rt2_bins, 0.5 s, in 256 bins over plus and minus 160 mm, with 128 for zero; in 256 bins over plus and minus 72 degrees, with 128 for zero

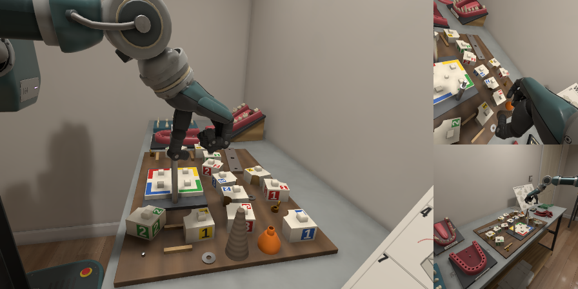R 483 -440 996, 0 1 -100, 96 28 0, 25, tips 17 17 107, 17 71 108, 6 44 75, -10 40 66, -22 39 60. Camera 378 -785 1151, 34 88 -34, 94 -35 5

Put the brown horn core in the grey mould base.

0 170 84 82 128 128 144 212 128 130 128 128 126 128 128 128 128 128 127 128 128 128 128
